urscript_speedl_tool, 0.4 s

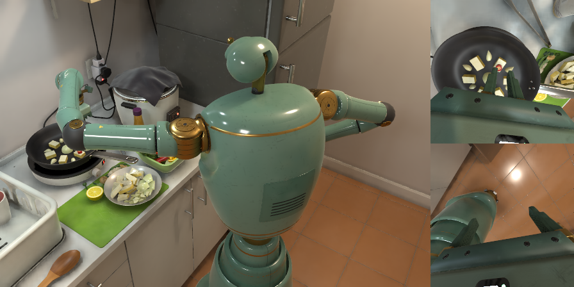R 391 1158 1252, 0 100 0, 91 0 41, 110. L -493 872 1192, 0 100 0, 81 0 -59, 21. Base. Camera 1869, 1 61 79, 100 -1 0

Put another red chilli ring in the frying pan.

speedl(in_tool([0.000, 0.000, 0.000, 0.00, 0.00, 0.00]), a=5) # right
rq_move(0) # right
speedl(in_tool([0.145, 0.113, -0.128, 0.00, 0.00, 0.53]), a=5) # left
rq_move(199) # left
set_base([0.000, 0.000, 0.000])
